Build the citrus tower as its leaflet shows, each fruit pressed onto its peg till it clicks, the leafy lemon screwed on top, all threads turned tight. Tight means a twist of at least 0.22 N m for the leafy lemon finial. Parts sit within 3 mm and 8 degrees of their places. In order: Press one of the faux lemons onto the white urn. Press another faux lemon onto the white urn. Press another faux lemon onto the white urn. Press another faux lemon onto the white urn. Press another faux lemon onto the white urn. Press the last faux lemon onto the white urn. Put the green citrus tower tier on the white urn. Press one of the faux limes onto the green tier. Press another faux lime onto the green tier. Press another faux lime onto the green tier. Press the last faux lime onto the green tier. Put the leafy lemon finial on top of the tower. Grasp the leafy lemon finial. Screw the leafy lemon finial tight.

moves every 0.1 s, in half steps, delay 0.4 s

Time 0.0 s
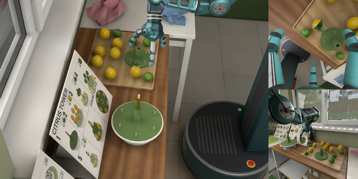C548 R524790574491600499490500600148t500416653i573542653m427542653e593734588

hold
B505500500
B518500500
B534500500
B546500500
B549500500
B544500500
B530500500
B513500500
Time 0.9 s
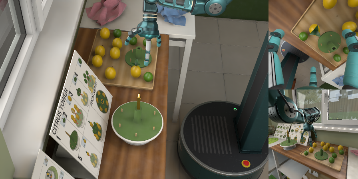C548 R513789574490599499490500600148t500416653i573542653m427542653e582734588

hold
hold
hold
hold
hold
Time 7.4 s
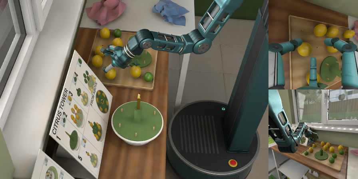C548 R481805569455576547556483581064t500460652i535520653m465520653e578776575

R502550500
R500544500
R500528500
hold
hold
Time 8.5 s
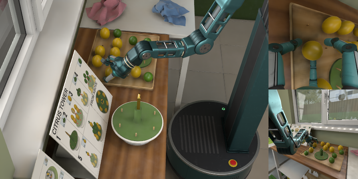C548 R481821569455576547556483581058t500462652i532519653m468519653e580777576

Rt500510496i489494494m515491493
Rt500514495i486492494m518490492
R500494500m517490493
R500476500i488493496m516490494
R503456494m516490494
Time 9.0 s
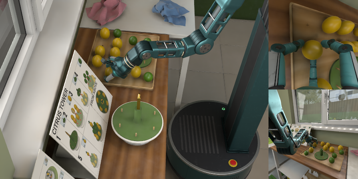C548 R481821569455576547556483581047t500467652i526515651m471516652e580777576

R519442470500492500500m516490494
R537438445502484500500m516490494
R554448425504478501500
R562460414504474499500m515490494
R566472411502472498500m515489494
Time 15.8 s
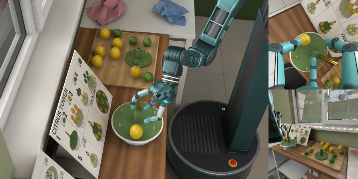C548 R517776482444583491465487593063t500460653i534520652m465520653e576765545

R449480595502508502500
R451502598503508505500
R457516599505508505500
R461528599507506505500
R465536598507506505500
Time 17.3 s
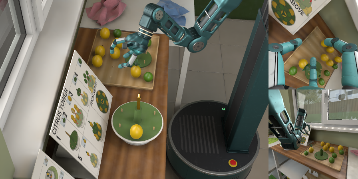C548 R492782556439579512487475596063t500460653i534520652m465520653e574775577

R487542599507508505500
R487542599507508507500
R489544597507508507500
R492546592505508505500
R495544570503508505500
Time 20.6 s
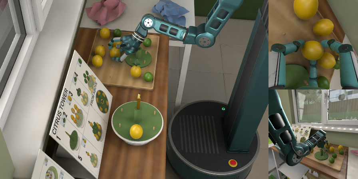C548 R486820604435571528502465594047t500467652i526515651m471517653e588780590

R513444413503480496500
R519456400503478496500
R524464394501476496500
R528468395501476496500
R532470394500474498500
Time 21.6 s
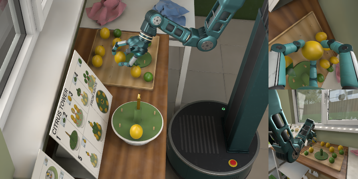C548 R494798567432573511475463589047t500467652i525515651m471517653e587780583

R557486403498476500500m518488493
R559488404498476500500m517488493
R559488404500476500500m517488493
R559488402500476502500m517487493
R555490401498476502500m517487493
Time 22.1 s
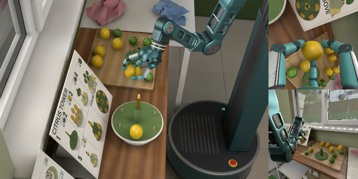C548 R509793538432573495455463581047t500467652i526515651m471517653e591781577

R550492398498476500500m517487493
R540494395498476498500m517487493
R529500391498478498500m517487493
R516508391496480497500m517487493
R508516396496482497500m517487493
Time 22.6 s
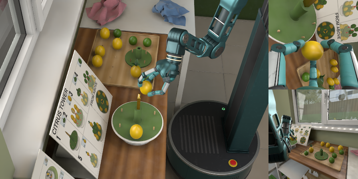C548 R522791515433572482441463571047t500467652i526515651m471517653e592780571

R500528421498486498500i488494496m517487493
R497536451498490498500m517487493
R497526479i488494496m517487493
R499510496i488494496m517486493
Ri488494496m517486493
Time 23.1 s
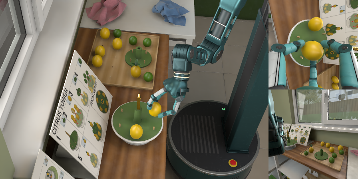C548 R528793487439573470428465560047t500467652i526515651m471517653e588776559

Rm517486492
R500502500t500518493i484491493m522484489
R500512500499500504500t500528487i471484484m534477479
R500524502499500506500t500535482i464480476m541473471
R500528502499500506500i464480477m541473470
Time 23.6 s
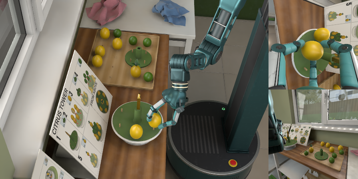C548 R528797483440573467426466558047t500467652i526515651m471517653e588776558

R500528500i465481478m541473470
R500528500i466481479m541473470
R500528502500500502500m541472470
R500526502i466481479m541472470
R501530504i466481478m540473471
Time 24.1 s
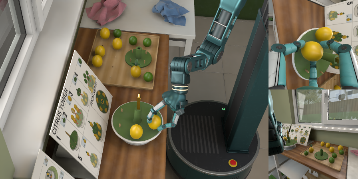C548 R528801482438571467427464558045t500468652i524514650m471517652e590777560

R500530502505500495500i465481478m540473471
R498526502507500491500i464479475m542476472
R498516502
R499506504503502496500
R499498504
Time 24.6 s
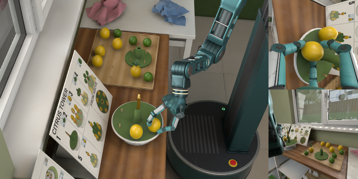C548 R528805482437569466428463559045t500469651i524514651m472516651e591777561

R501492504500500500500
R501492504
hold
hold
R499496504t500518493i480489490m524486489
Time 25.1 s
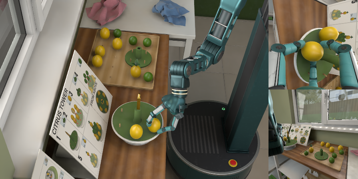C548 R528805482438572468427464558045t500468651i524514650m471517652e590777560

R499500504t500501500i499500500m501500500
Rt500499500i501500500m499500500
Rt500499500i501500500m499500500
Rt500499500i501500500m499500500
Rt500499500i501501500m499501500
Rt500495500i508504500m496503500
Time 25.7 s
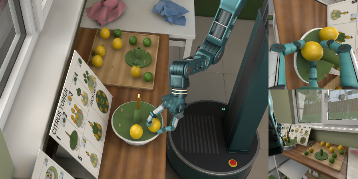C548 R528805482438572467427464558048t500467652i525514651m470517652e590777561

Rt500493500i510506501
Ri507504501
R500496500t500499500
R500476500
R500450500500500502500
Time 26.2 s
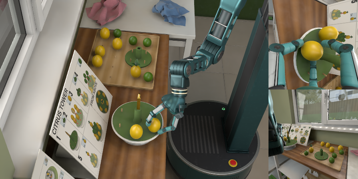C548 R527805483438572467427464558057t500462652i530517651m467519652e590777561

R497420506498500502500
R494402515496498501500
R487396532495498503500
R481402548497502506500
R470420566497508506500
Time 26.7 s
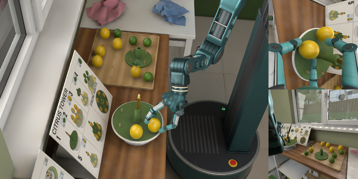C548 R528798483438571467427463558064t500459652i535520652m465520652e588776559

R459442581497512506500
R450470591495520503500
R443492593496524501500
R440510592496526499500
R440520592498528500500
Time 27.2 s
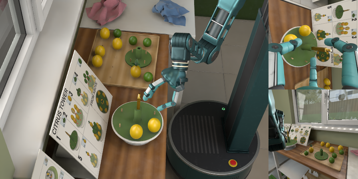C548 R522774495435567466430463561064t500459652i535520652m465520652e582774559

R440528590498528498500
R440532588498528498500
R440534588500528500500
R440534590500526500500
R444534589500526500500
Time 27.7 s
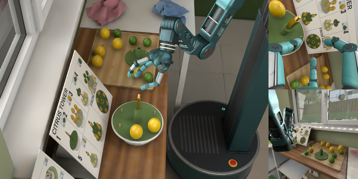C548 R506775521428566480447466577064t500459652i535520652m465520652e580776569

R446536589502526500500
R446538591502526500500
R444536591502526500500
R444534591502528500500
R446536591504528501500
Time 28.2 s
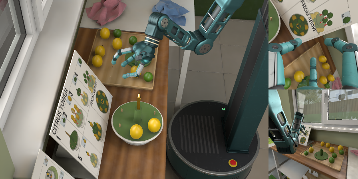C548 R492783542426567495464466587064t500459652i535520652m465520652e579777577

R446536591504526503500
R446536589504524503500
R448538587502524502500
R451540584502524500500
R464540565502518500500
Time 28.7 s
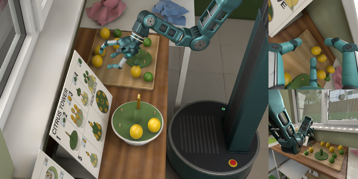C548 R477793567427567514485464592064t500459652i535520652m465520652e576776582

R478536541502512502500
R491524519
hold
hold
hold
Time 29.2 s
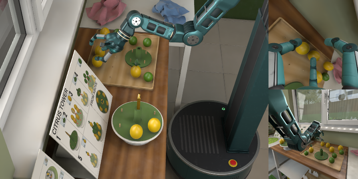C548 R466803587431566529503463593064t500459652i535520652m465520652e570773586

hold
hold
R500518498
R500538498
R500550498
R500550500
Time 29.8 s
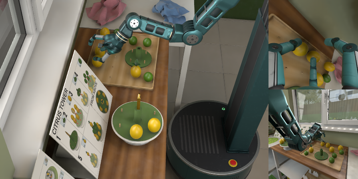C548 R465805589431565530505463593064t500459652i535520652m465520652e571774586

R500548500
R500542500
R500526500
R500510500
hold
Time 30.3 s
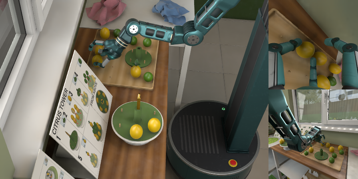C548 R465816588431565530505463593064t500459652i535520652m465520652e572774586

R500500500500500498500t500502500i498499500m502499500
Rt500508500i493496500m507496500
Rt500511500i490494500m510494500
Rt500511500i490494500m510494500
Rt500500501m501499500
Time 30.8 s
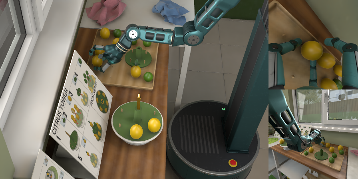C548 R465820588431565530505463593064t500459652i535520652m465520652e572774586

Rt500504498i496498498m507496497
Rt500510496i491495495m514492494
Rt500514494i487493493m519489492
R500496500m518490493
R500476500t500513496i488493495
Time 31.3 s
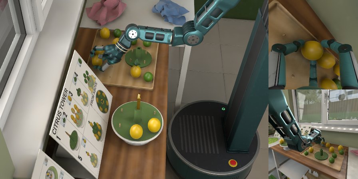C548 R465820588431566530505462593050t500466653i526515653m469518654e571774586

R503454494500498500500
R510436471498488500500i489494496
R522434447496476499500
R533444430496466499500
R539460419496462497500
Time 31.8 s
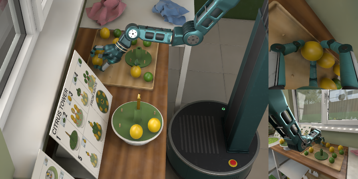C548 R465816588431566530504462593047t500467652i525514651m471517652e572774586

R539470415496460497500
R537472417496460497500
R537476417496460497500
R537478417498460498500m517489493
R535478414498460498500m517488493
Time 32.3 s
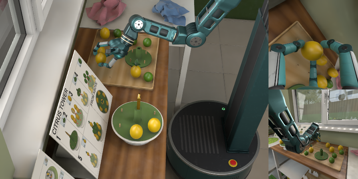C548 R472803572427567510481465592047t500467652i525514651m471517652e575776584

R533480414498460500500m517488493
R529482413498460500500m517488493
R529484415500460500500m517488493
R527484415500460500500m517488493
R525486413502460500500i489494496m517488493
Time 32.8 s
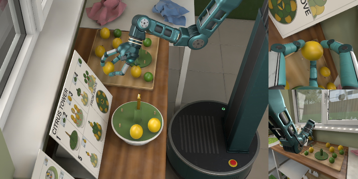C548 R482797550429568483449467580047t500467652i525514651m471517652e575775581

R523486413502460500500i489494496m517488493
R525490413502460500500i489494496m517488493
R525494415502460502500i489494496m517488493
R522500418504462503500i489494496m517488493
R518518436504470503500i489494496m517488493
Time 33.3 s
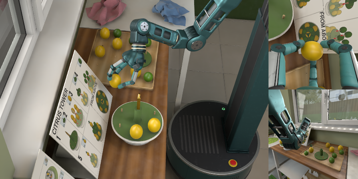C548 R490793524440568458423466554047t500467652i525514651m471517652e570772574

R512532459502480502500m517487493
R507526481m517487493
R503510494500496500500m516487493
Rm516487493
Rm516487493
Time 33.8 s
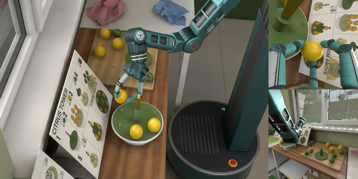C548 R495795506453568444412463530047t500467652i525514651m471517652e565768567

R500502502t500517494i485492494m521485490
R500512500t500527488i472485485m533478480
R498522498502500500500t500534483i465480477m540474472
R498528498i465480477m540474471
R500526500i466481478m540474471
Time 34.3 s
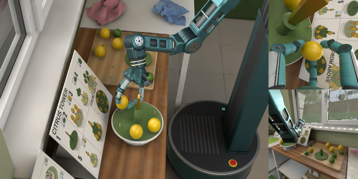C548 R496797505454568443411463527047t500467652i525514651m471517652e565768567

R502526500m541473471
R500526502500502502500i468482480m541473471
R500528502i468482480m541473471
R502528502500500500500m541473471
R500530502503500494500i467482479m540473472
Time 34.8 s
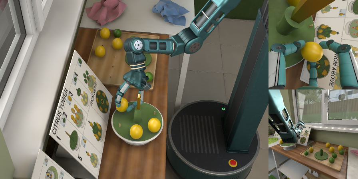C548 R496804504454569443411463527044t500469651i522513650m471517652e566769567

R498526500507500491500i466482478m540473472
R498514502i465480475m541477474
R500504502503502496500
R499496504498502500500
R501492504
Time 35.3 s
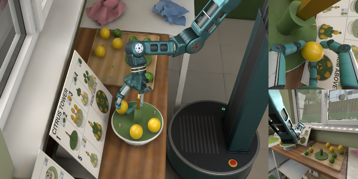C548 R496805504454568443411462527044t500469651i524514651m471517651e566768567

R501490504
hold
hold
R499494504t500517494i481489490m523486490
R499498504t500501500i499500500m501500500
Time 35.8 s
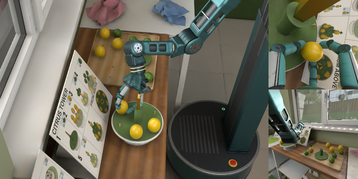C548 R496805504454570445411463527044t500469651i523513651m471517652e566769567

Rt500499500i501500500m499500500
R499500504t500499500i501501500m499500500
Rt500499499i501500499m499500500
Rt500498499i501501499m499501500
Rt500494500i508505500m496503500
Rt500493501i510506501
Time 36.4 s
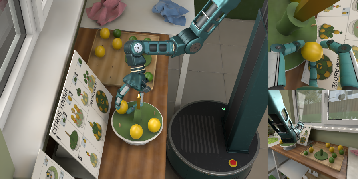C548 R496805504454569444411463527049t500466652i525514651m469518652e566769567

Rt500495501m498501500
R500496500t500499501i503502501
R500476500
R501456506500504500500
R506450527498516498500
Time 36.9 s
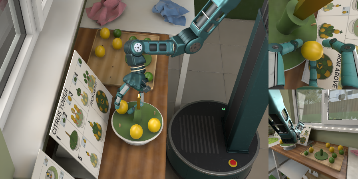C548 R496805505454569444411463527064t500459652i535520652m465520652e566769567

R513460548497528493500
R515476563495534493500
R512490567495536493500
R506498570495536493500
R502500569497536493500
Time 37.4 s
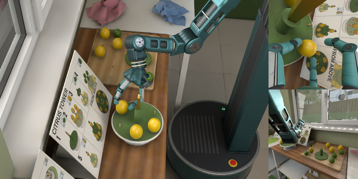C548 R496797508451569447413464534064t500459652i535520652m465520652e568771569

R497502572497538493500
R493502574499538496500
R491502575499538496500
R490502577498538498500
R490504577500538498500
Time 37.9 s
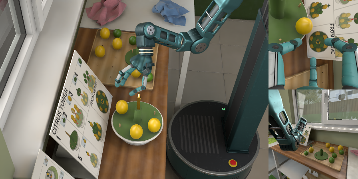C548 R498794526441571462427471562064t500459652i535520652m465520652e577776577

R488506577500538498500
R489506575500538498500
R491506575500538498500
R493506576502538498500
R491504575502538498500
